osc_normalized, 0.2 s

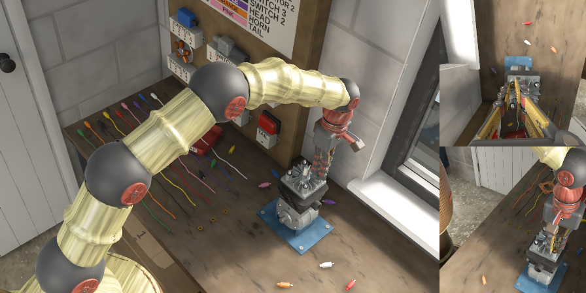R 621 -411 261, 1 0 -100, -88 47 0, 11. Base. Camera -320 -410 1306, 65 21 -73, 32 -95 2

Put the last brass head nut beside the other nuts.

[0.000, 0.000, 0.000, 0.006, 0.001, 0.653, 0.90, 0.000, 0.000, 0.000]
